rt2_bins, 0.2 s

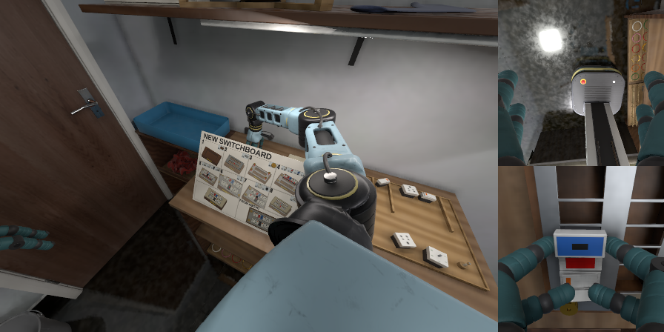R 452 -606 70, 2 -1 -100, -17 99 -1, 41, tips 19 -29 131, 19 28 130, -19 14 109, -19 -13 109. L 523 142 271, 0 0 -100, 0 -100 0, 112, tips 19 66 131, 19 -66 131, -19 -66 131, -19 66 131. Base. Head -54 46. Camera 100 -67 623, 40 -57 -72, -81 -58 0

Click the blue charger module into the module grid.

0 128 128 128 128 128 128 196 128 128 128 128 128 128 128 128 128 128 128 128 128 128 128 128 128 128 0 128 128 128 128 128 128 128 128 128 128 128 128 128 128 128 128 128
